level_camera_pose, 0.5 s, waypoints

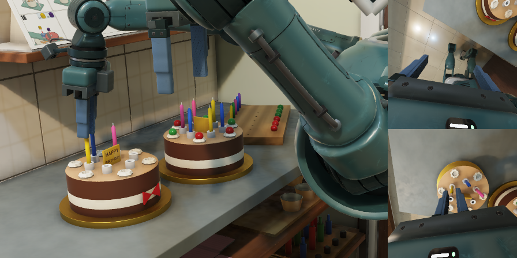R -214 267 1013, -14 99 4, 23 0 97, 18. L -22 139 787, 0 100 0, 39 0 92, 110. Base. Camera 427, -2 27 96, 100 6 0
R446567503486599504523500597018 L494535447500600500539500592110 B500500500

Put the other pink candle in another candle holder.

R462554521486599503522500598018
